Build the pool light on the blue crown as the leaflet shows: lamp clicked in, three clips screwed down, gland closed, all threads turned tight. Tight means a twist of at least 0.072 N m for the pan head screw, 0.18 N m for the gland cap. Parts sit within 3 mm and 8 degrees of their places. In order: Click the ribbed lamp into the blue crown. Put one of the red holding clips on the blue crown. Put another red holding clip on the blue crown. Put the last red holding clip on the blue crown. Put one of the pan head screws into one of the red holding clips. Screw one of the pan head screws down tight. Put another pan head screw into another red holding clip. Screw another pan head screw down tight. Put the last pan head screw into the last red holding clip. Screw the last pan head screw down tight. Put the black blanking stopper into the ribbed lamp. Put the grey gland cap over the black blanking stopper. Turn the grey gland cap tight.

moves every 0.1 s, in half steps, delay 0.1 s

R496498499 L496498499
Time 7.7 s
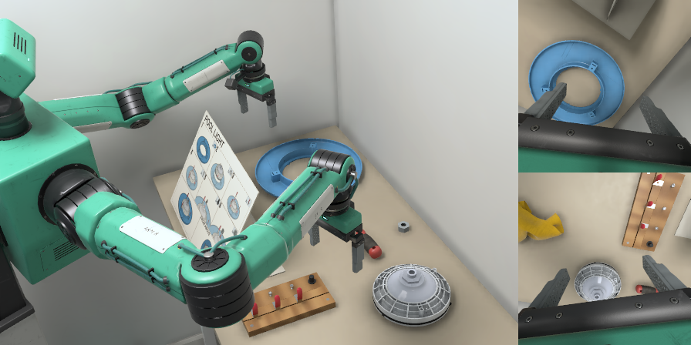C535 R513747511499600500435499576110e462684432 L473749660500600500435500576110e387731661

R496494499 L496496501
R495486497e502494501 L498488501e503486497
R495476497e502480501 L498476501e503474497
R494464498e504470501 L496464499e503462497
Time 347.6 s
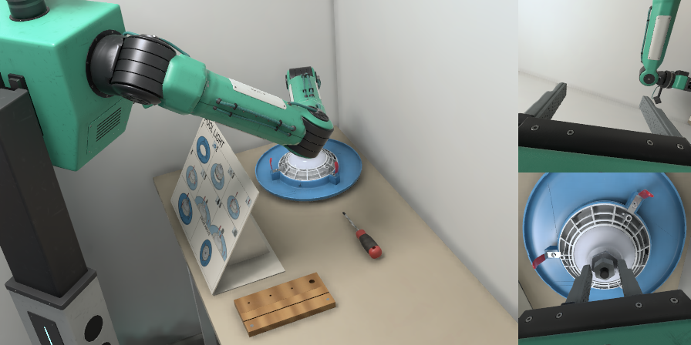C535 R504781665500600500589500545039e503709574 L428699648595473513527596502110e300748598

R498498499500400500500
R498498499500390500500e516476509
R497498498500392500500
R497496500500392500500
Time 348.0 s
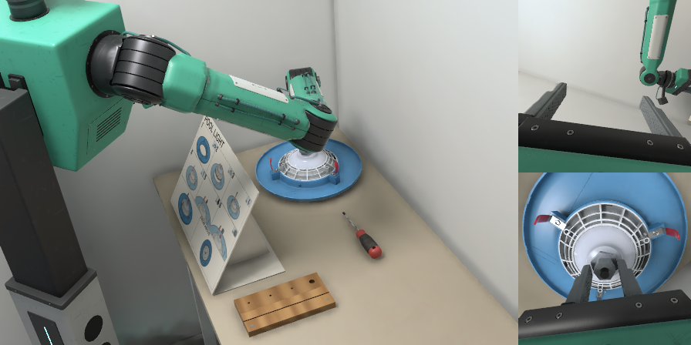C535 R504781665500600500538500592039e506706574 L428699649595473513527596502110e300748598

R497498500500392500500
R498498499500390500500e510478510
R497498498499392502500
R498496499499390502500
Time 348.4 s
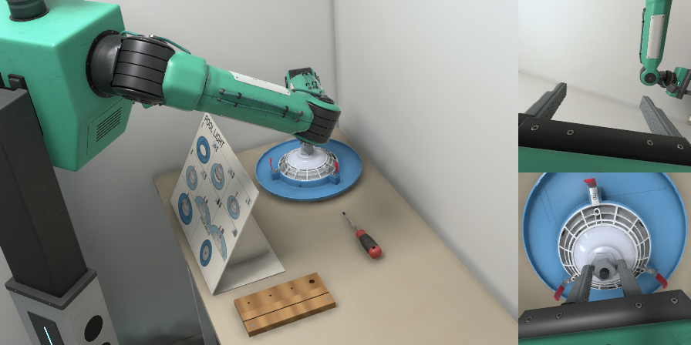C535 R504781665500600500461500592039e508701575 L428699649595473513527596502110e300748598

R496498499500390500500
R497496500500392500500e507482510
R497498498500390500500
R498496499500390500500
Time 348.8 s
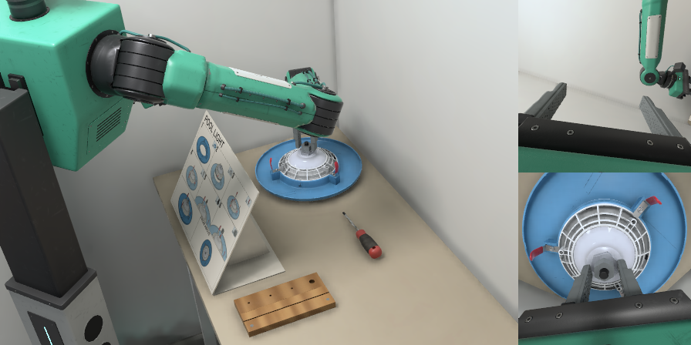C535 R504781666500600500407500537039e510698577 L428699649595473513527596502110e300748598

R497498498498390499500
R497496500498390499500e506482512
R497496500500392500500
R498496499500392500500
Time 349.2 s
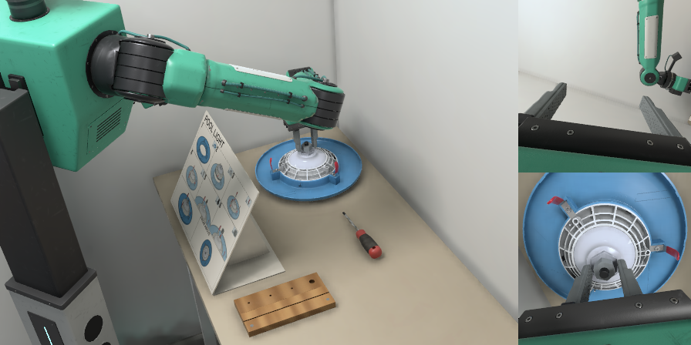C535 R504782665500600500409500459039e511694578 L428699649595473513527596502110e300748598

R498498499500392500500
R497498498499390502500e504484512
R497498500499392502500
R497496500500392500500
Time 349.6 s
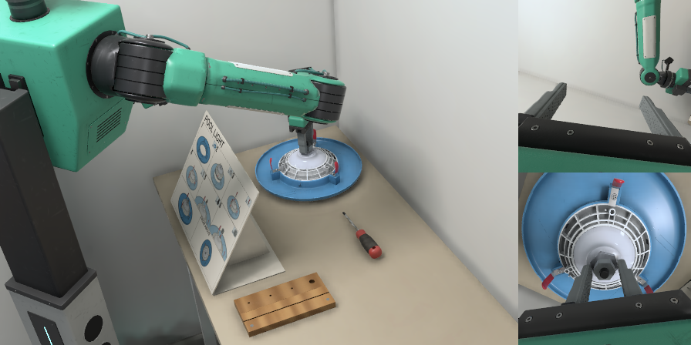C535 R504781665500600500465500406039e513691579 L428699649595473513527596502110e300748597

R496498499500390500500
R498496499500390500500e503486510
R498498499500392500500
R498496499500390500500
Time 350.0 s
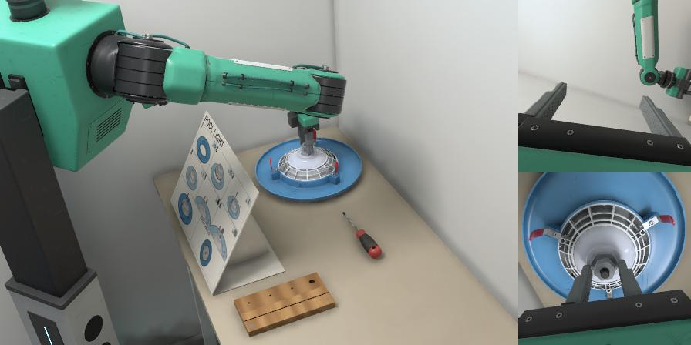C535 R504782665500600500543500410039e513689580 L428699649595473513527596502110e300748597

R497498498500414500500
R496498499500458500500
hold
hold
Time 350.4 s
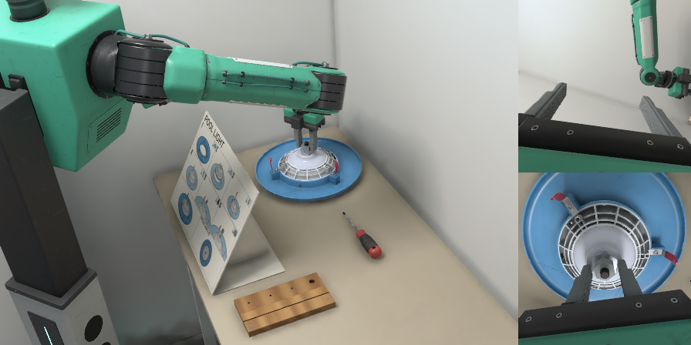C535 R504782665500600500580500440039e514687581 L428699649595473513527596502110e300748597

R498498499500500500500
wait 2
R497496500501500498461
hold
R497498498500500500500
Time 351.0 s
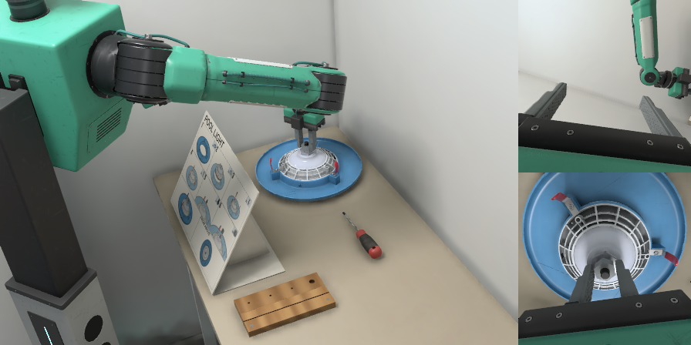C535 R504782665500600500580500440027e514687581 L428699649595473513527596502110e300748597

hold
R497498498500524500500
R497498498500566500500e498502503
R497498498500598500500
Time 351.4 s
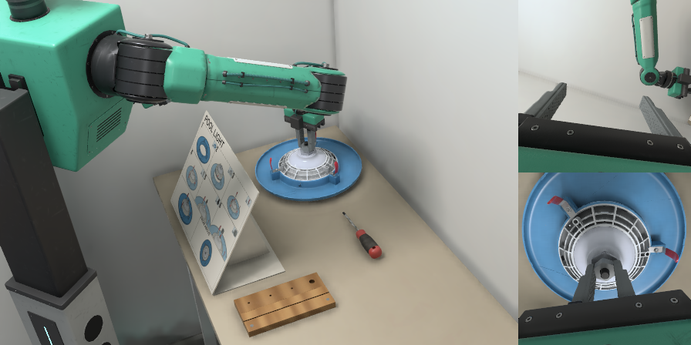C535 R504782665500600500572500431027e514687581 L428699649595473513527596502110e300748597

R497498498500610500500
R497498498501612498500
R497498498501612498500
R497496500501610498500e496510499
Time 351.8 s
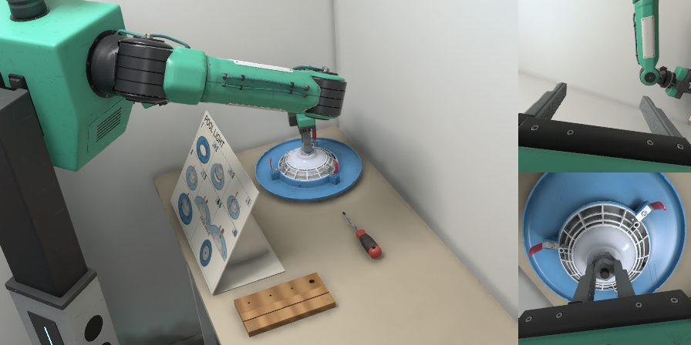C535 R504782665500600500501500400027e513690580 L428699649595473513527596502110e300748597

R497496500501610498500
R497496500501612498500
R497496500501610498500
R497496500501612498500e494512498
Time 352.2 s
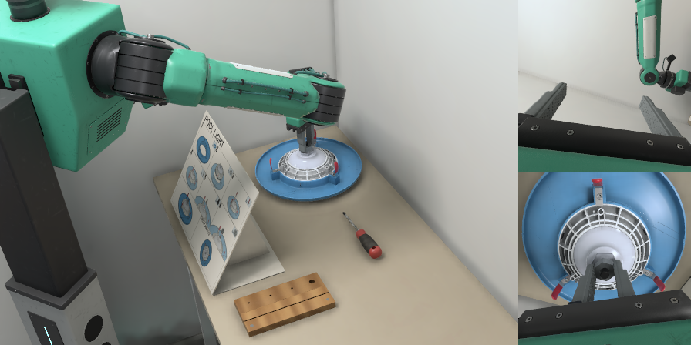C535 R504782665499600499429499430027e512692579 L428699649595473513527596502110e300748597

R497496500501612498500
R497496500500612497500
R497496500500610497500
R498496499500610497500e493514500
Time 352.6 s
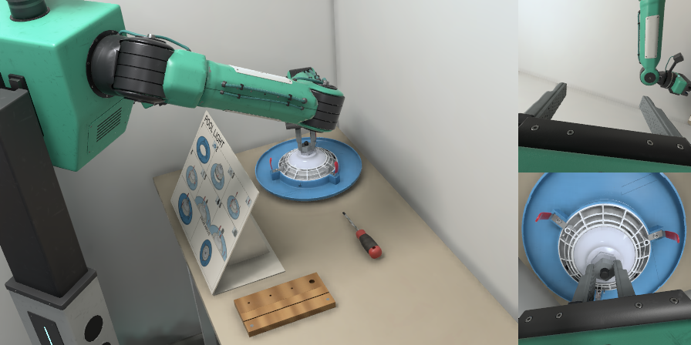C535 R504782665499600500400499503027e511695577 L428699649595473513527596502110e300748598

R498496499500612497500
R498496499500612497500
R497496498500610497500
R497496498500610497500e492514501
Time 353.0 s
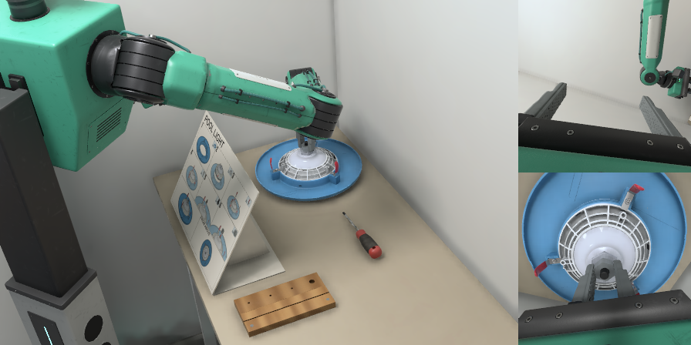C535 R504782666499600500433499574027e509699576 L428699649595473513527596502110e300748597

R497496498498610499500
R498496499498612499500
R498496499498612499500
R498496499498612499500e487518501
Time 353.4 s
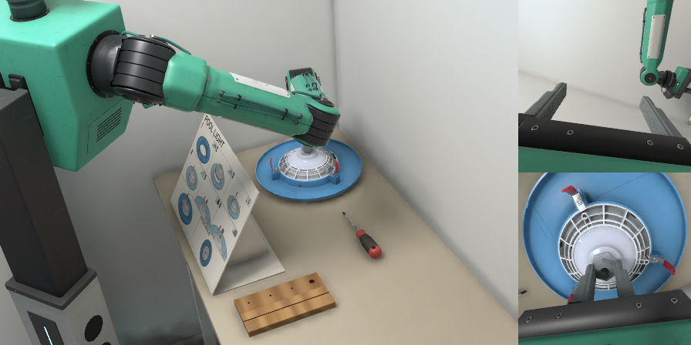C535 R504782665500600500506500600027e507703575 L428699649595473513527596502110e300748597

R497496498498612499500
R497496498498612499500
R497496498500612500500e486518502
R496496499500586500500
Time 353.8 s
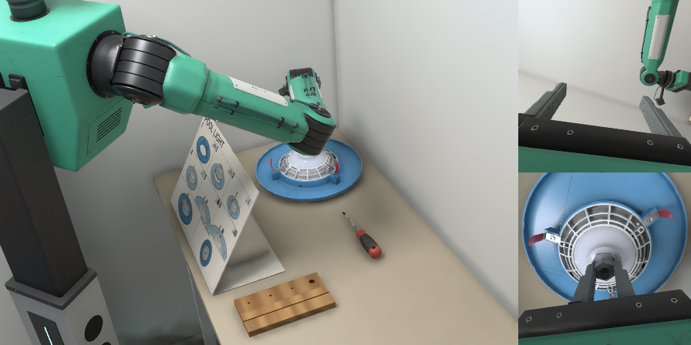C535 R504782665500600500577500564027e505707574 L428699649595473513527596502110e300748597

R496496499500544500500
hold
hold
hold
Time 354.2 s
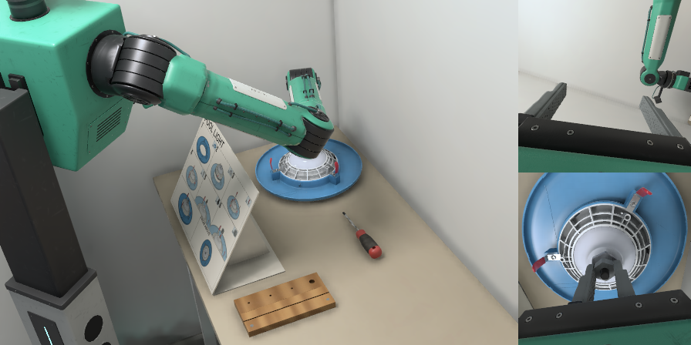C535 R504782665500600500592500539027e503709574 L428699649595473513527596502110e300748598

hold
R497496498498492499512
R497498498498478499500
R498498499500444500500
R498498499500412500500
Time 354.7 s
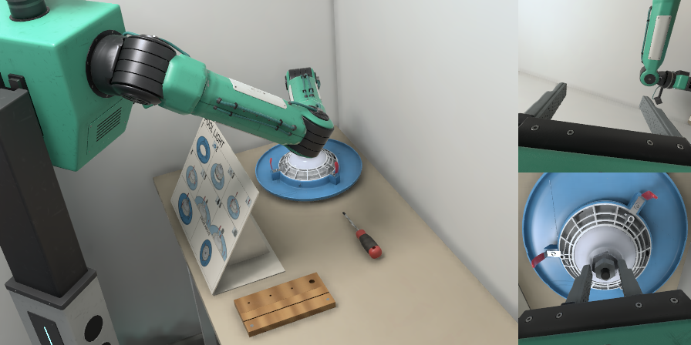C535 R504782665500600500587500549039e503709574 L428699649595473513527596502110e300748598

R498498499500396500500
R496498499500392500500e514476508
R498496499500390500500
R498496499499390502500
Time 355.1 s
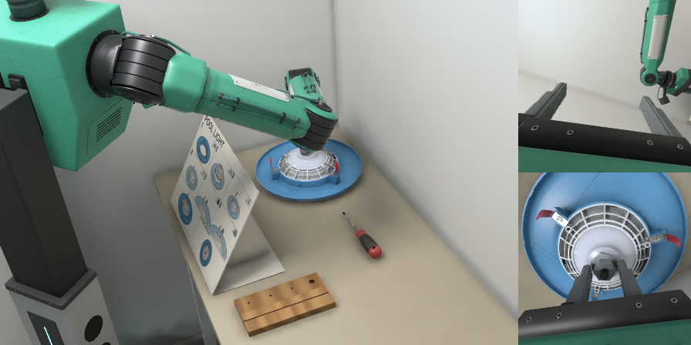C535 R504782665500600500529500596039e506705575 L428699649595473513527596502110e300748598

R498498499499392502500
R497498500500390500500e510480510
R498498499500392500500
R497496498500390500500
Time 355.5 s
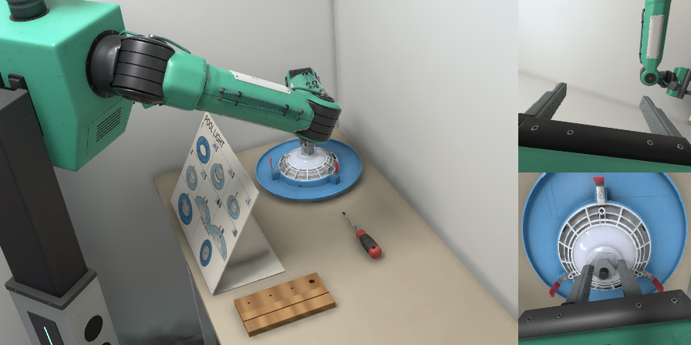C535 R504782665500600500452500588039e508701576 L428699649595473513527596502110e300748598

R496496499500390500500
R496498499498392499500e506482512
R498498499498392499500
R498498499499392502500
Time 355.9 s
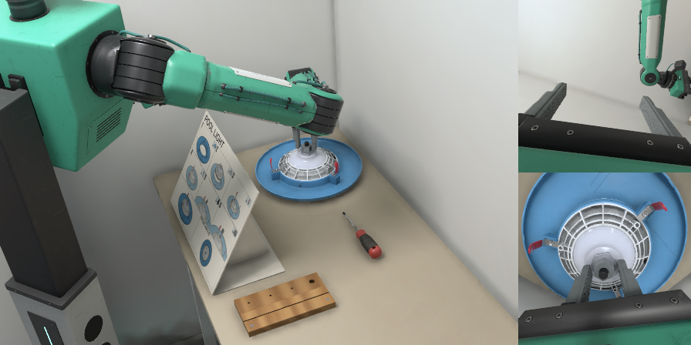C535 R504782665501600500404500528039e510697577 L428699649595473513527596502110e300748598

R498496499499390502500
R498496499500390500500e506482509
R497498498500392500500
R497498500500392500500
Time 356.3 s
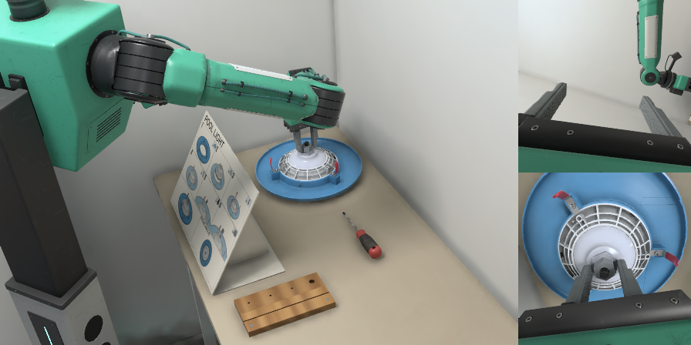C535 R504782665500600500413500450039e512694578 L428699649595473513527596502110e300748597

R496498499500390500500
R497496500500390500500e505484511
R498496499500392500500
R498496499500392500500
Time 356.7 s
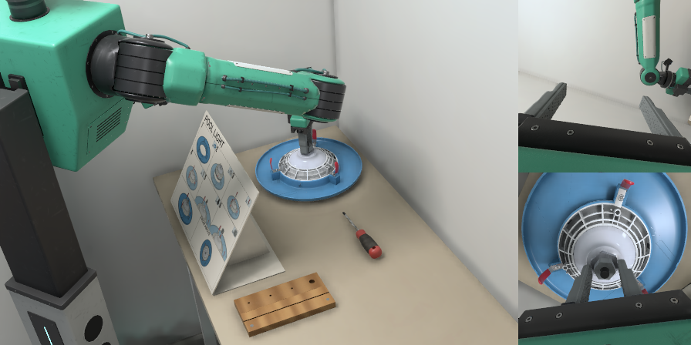C535 R504782665500600500475500403039e513691579 L428699649595473513527596502110e300748598

R496498499500392500500
R496498499500390500500
R497498500500392500500e502486511
R498496499500398500500
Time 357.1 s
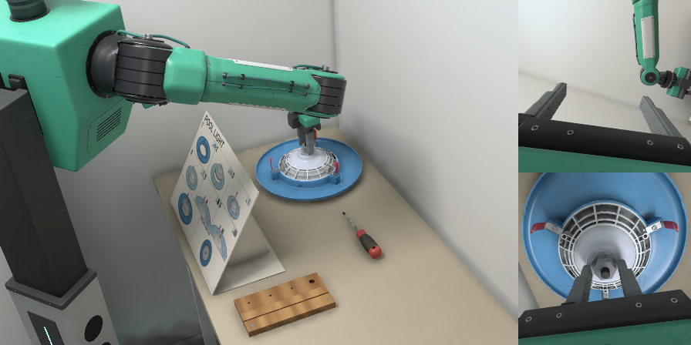C535 R504782665500600500551500414039e513689580 L428699649595473513527596502110e300748597

R498496499500436500500
R497498498500474500500
hold
hold
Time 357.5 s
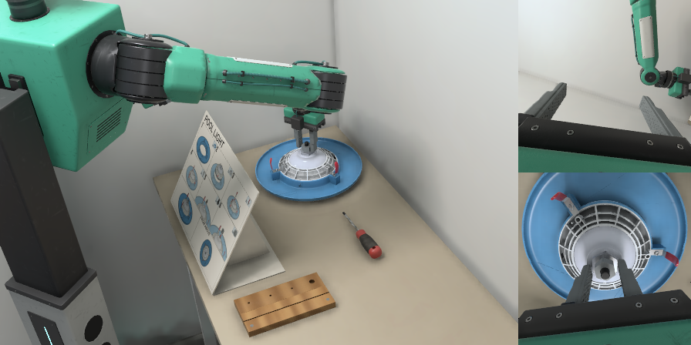C535 R504782665500600500580500440039e514687581 L428699649595473513527596502110e300748597

hold
hold
R497498500
R497500500
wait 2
R497498498
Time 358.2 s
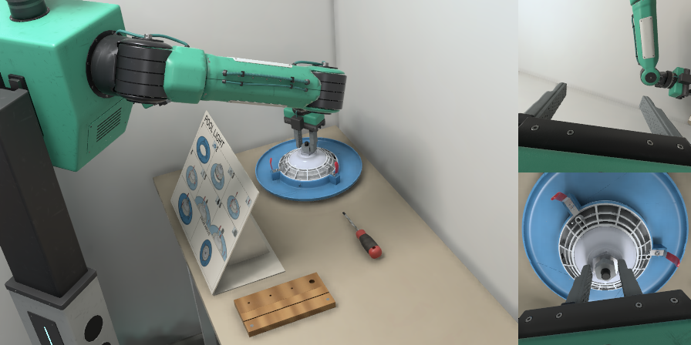C535 R504782665500600500580500440039e514687581 L428699649595473513527596502110e300748597

hold
R498498499500500500461
hold
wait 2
R496498499500522500500
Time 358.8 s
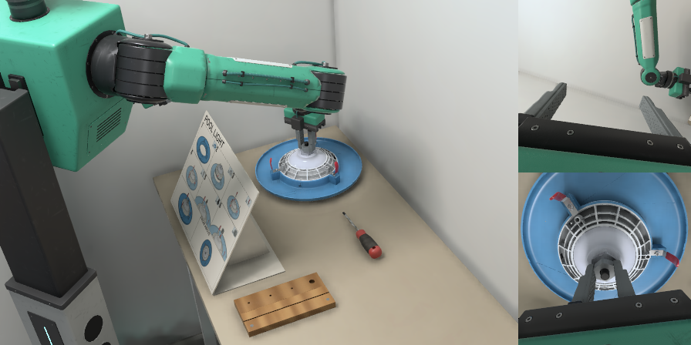C535 R504782665500600500580500440027e514687581 L428699649595473513527596502110e300748597

R496498499501564498500
R496498499501594498500
R496496499501604498500e496508502
R496496499501606498500
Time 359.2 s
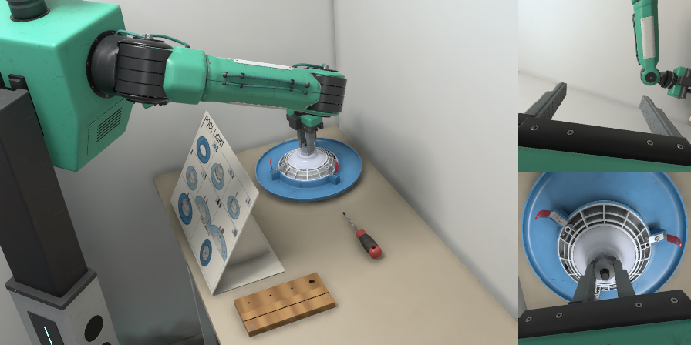C535 R504782665500600500551500414027e513689580 L428699649595473513527596502110e300748597

R496496499501606498500
R498496499501608498500
R498496499501606498500
R498496499501606498500e496510499
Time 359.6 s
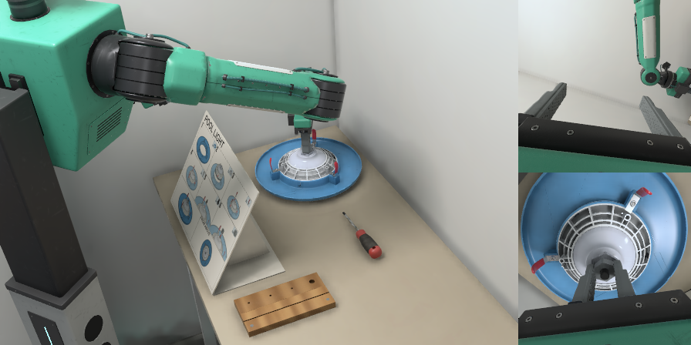C535 R504782665500600500477500403027e512691579 L428699649595473513527596502110e300748598

R497496500501606498500
R497496500501606498500
R498496499500606497500
R498496499500604497500e494512498
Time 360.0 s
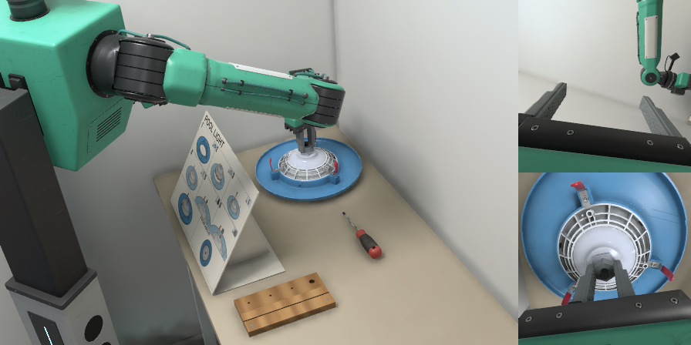C535 R504782665499600500415499447027e511694578 L428699649595473513527596502110e300748598

R498496499500606497500
R498496499500606497500
R498496499500606497500e493512500
R498496499500606497500
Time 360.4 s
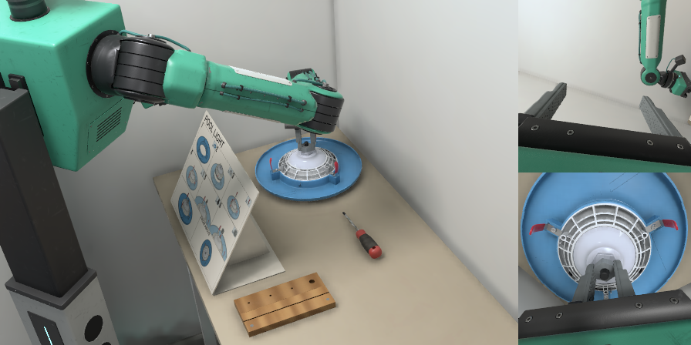C535 R504782665499600500402499520027e510697577 L428699649595473513527596502110e300748598

R498496499500606497500
R497496498498606499500
R497496498498604499500e492514501
R497498498498586499500
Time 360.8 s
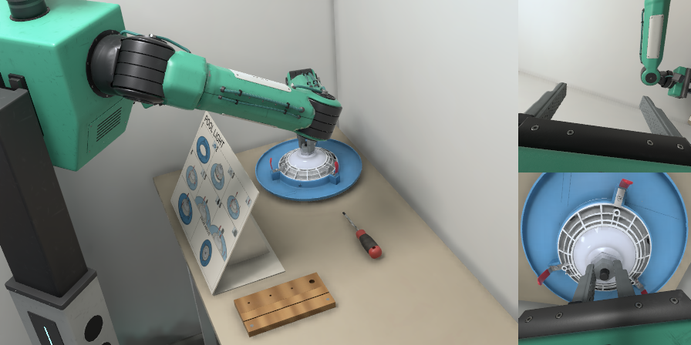C535 R504782665500600500444499583027e509700576 L428699649595473513527596502110e300748598

R496504499498554499500
R497508498498532499500
R497508498498530499500
R497508498498534499500
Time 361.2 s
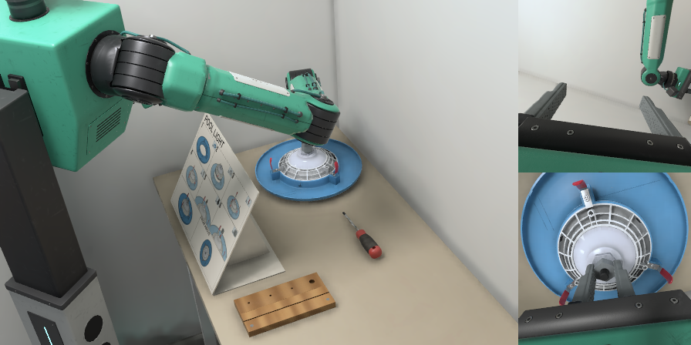C535 R504782665500600500485500599027e508702575 L428699648595473513527596502110e300748598

R498508499498536499500
R500508497498534499500
R498508496500534500500
R498508496500528500500
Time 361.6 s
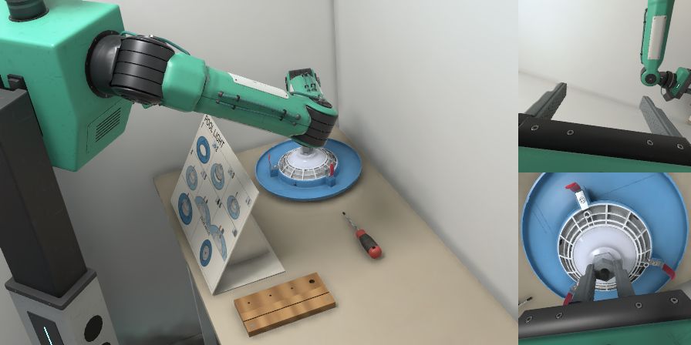C535 R504782666500600500509500600027e507704575 L428699649595473513527596502110e300748598

hold
hold
hold
R498504496
R498500496
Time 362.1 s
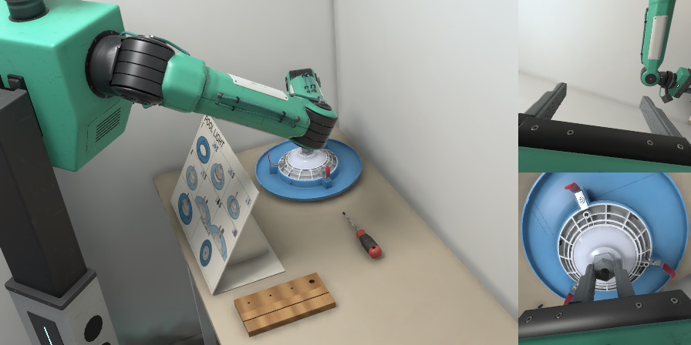C535 R504782666500600500520500598027e506704575 L428699649595473513527596502110e300748598

hold
hold
hold
R498500496498500499533
hold
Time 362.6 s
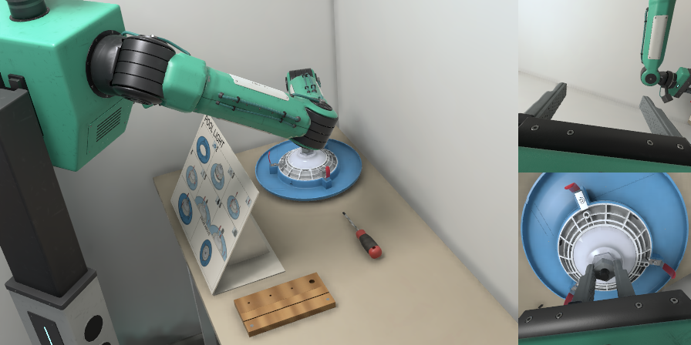C535 R504782666500600500521500598027e506704575 L428699649595473513527596502110e300748597

hold
hold
hold
R497496500
R497484500
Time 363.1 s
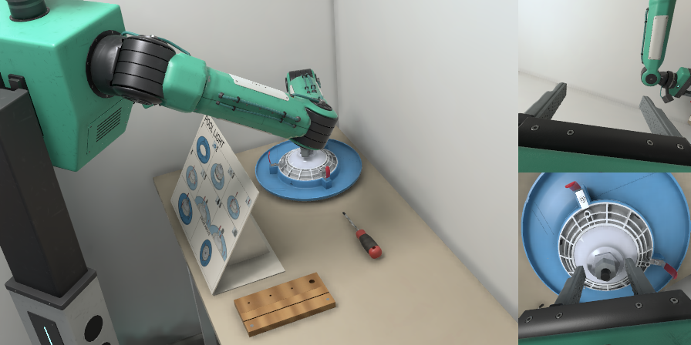C535 R504783665500600499521501598060e506705575 L428699649595473513527596502110e300748597

R496460499e513482499
R495442497
R492436494
R479434488500502500500
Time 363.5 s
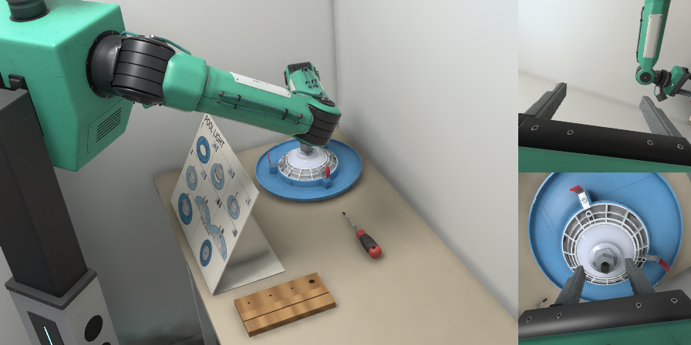C535 R504776665500600500521500598060e509701574 L428699649595473513527596502110e300748597

R465430477
R450430467
R441432458
R441440458e515482476
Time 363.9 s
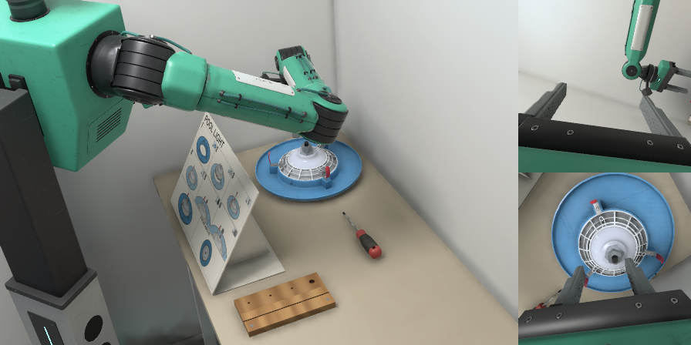C535 R498762661501600500522500598060e512698569 L428699649595473513527596502110e300748597

R450450467
R466466478
R483484490
hold
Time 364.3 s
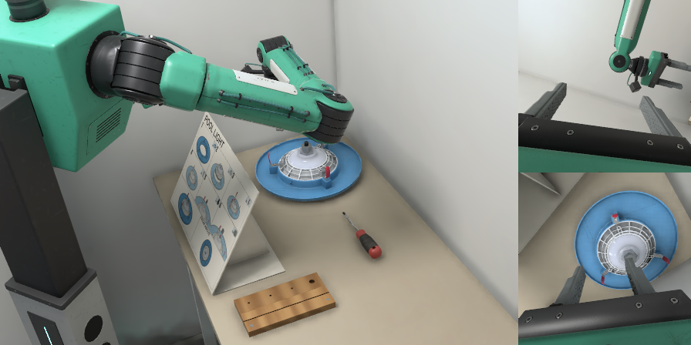C535 R488752654500600500521500598060e514695565 L428699648595473513527596502110e300748598

hold
hold
hold
hold
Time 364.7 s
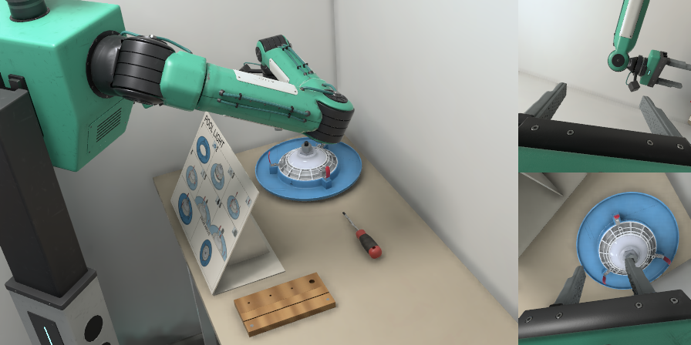C535 R488751654500600500522500598060e514695565 L428699649595473513527596502110e300748597

hold
hold
hold
hold
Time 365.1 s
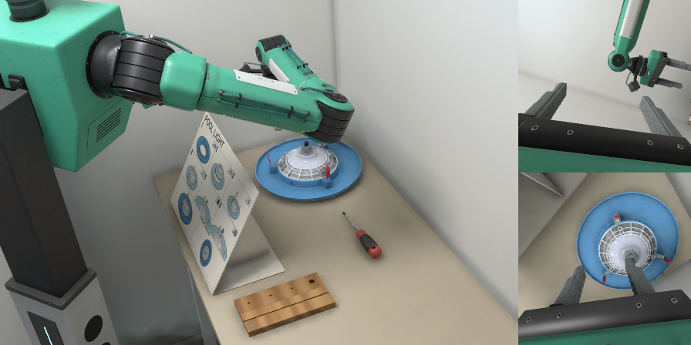C535 R488751654500600500522500598060e514695565 L428699649595473513527596502110e300748597

hold
hold
hold
hold
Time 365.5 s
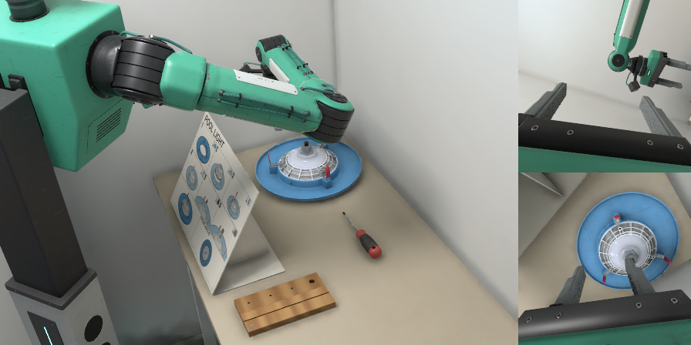C535 R488751654500600500522500598060e514695565 L428699649595473513527596502110e300748597

done
